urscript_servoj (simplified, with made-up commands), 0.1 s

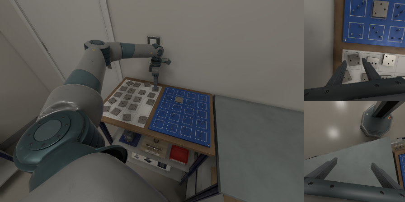R joints -30 135 29 113 123 -68 40, 519 -343 251, 0 0 -100, 0 100 0, 128. L joints 93 59 -104 76 -85 79 -36, 649 529 44, 0 -1 -100, -78 -62 1, 58. Torso joints 726. Base. Head 44 44. Camera 114 58 575, 51 49 -70, 69 -72 0
right: servoj([-0.5264, 2.3600, 0.5136, 1.9788, 2.1499, -1.1891, 0.7015])
right: rq_move(0)
left: servoj([1.6208, 1.0311, -1.8133, 1.3201, -1.4863, 1.3798, -0.6249])
left: rq_move(139)
set_torso([0.726])
set_base([0.000, 0.000, 0.0000])
set_head([0.7627, 0.7745])

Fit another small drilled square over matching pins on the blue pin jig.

left: servoj([1.6197, 1.0312, -1.8173, 1.3200, -1.4990, 1.3773, -0.6133])
